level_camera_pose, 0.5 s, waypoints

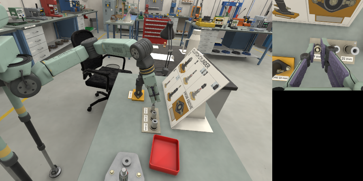R 118 391 537, 35 94 1, 2 0 -100, 13. Camera 485, 4 55 83, 100 -6 0
R529598384535594501502500400013

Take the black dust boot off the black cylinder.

R529598384534594501502500400030
